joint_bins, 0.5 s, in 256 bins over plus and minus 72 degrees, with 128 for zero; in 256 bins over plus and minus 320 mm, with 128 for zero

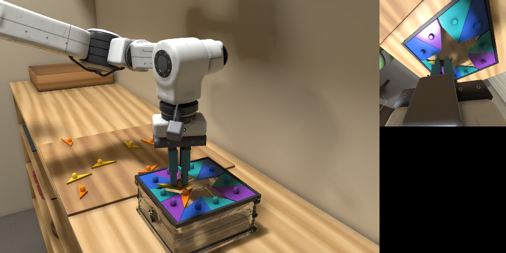R joints -16 69 86 98 -69 -97 -146, 705 -268 113, 1 0 -100, 92 -39 1, 10. Torso joints 441. Base. Camera 422 -757 440, 49 79 -37, 85 -52 2

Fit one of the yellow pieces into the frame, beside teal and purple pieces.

128 127 129 128 129 129 128 0 128 128 128 128
